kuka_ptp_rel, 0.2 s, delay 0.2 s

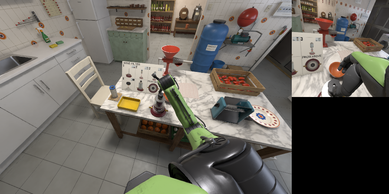R joints 20 30 111 -102 78, 542 -380 1065, 34 10 -94, 28 -96 0, 48, tips 15 16 124, 24 79 125, 6 79 125, -10 40 66. Torso joints 812. Base. Camera 121 -35 1566, 61 -30 -74, -44 -90 0

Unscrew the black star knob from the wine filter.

PTP_REL {A1 -1.05, A2 -0.56, A3 -1.18, A4 2.52, A5 -0.62}
GRIP(48.5)
SET_index({index_x 0.0, index_y 1.3, index_z 0.4})
SET_middle({middle_x 0.0, middle_y 1.4, middle_z 0.7})
